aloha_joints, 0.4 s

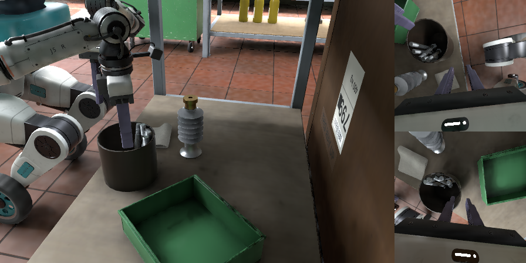R joints 47 46 -48 100 63 -102 13, 461 -278 169, 0 1 -100, 45 -89 0, 34. L joints 48 -1 -68 101 49 -104 172, 330 -104 169, 1 -18 -98, -100 3 -2, 40. Torso joints 12. Camera 755 -867 580, -17 83 -53, 98 21 1
[0.831, -0.015, -1.191, 1.767, 0.848, -1.815, 3.010, 0.31, 0.820, 0.811, -0.832, 1.750, 1.106, -1.775, 0.229, 0.27, 0.012]

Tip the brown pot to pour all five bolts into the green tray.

[0.831, -0.015, -1.191, 1.767, 0.848, -1.814, 3.009, 0.31, 0.750, 0.792, -0.868, 1.689, 1.041, -1.671, 0.197, 0.17, 0.012]
